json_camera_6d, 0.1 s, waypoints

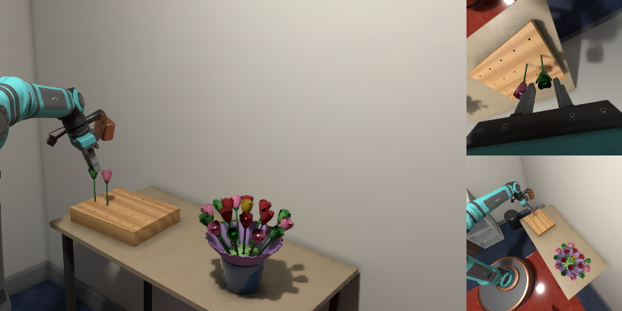R -444 33 1579, 22 84 50, -62 -28 73, 36. Base. Camera 735, 6 -95 -32
{"arm": {"position": [-0.444, 0.033, 1.579], "rotation": [-0.756, 0.470, -0.456, -0.618, -0.281, 0.734], "gripper": 0.036}, "base": [0.000, 0.000, 0.000]}

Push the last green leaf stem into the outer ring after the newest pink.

{"arm": {"position": [-0.445, 0.053, 1.584], "rotation": [-0.757, 0.462, -0.461, -0.619, -0.281, 0.734], "gripper": 0.036}, "base": [0.000, -0.001, 0.000]}
